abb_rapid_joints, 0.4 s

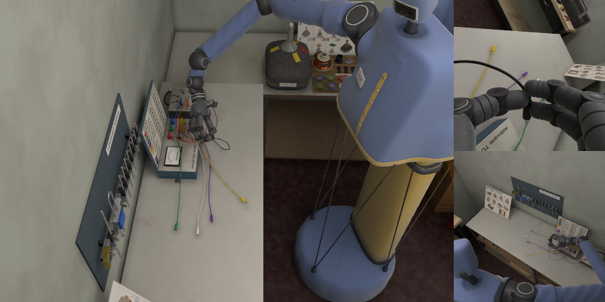R joints 52 64 -70 101 -43 32 77, 696 -229 1006, 2 88 -48, 63 36 69, 0, tips 0 -13 158, 15 3 160, -15 11 160. Torso joints 860. Base. Camera 898 1048 2503, -14 -62 -77, -97 24 -2
MoveAbsJ [52.2,63.7,-70.1,101.3,-43.0,32.0,77.5], vmax, fine, tool0;
g_MoveTo 0.0;
Set_thumb [0.0,-12.5,158.4];
Set_index [15.2,2.9,159.7];
Set_middle [-15.2,11.0,160.0];
Set_torso [859.8];
Set_base [0.0,0.0,0.0];

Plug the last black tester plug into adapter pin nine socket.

MoveAbsJ [38.3,70.6,-63.7,101.1,-21.0,36.8,106.5], vmax, fine, tool0;
Set_thumb [0.0,7.0,144.4];
Set_index [15.2,-12.4,148.8];
Set_middle [-15.2,-6.5,149.4];
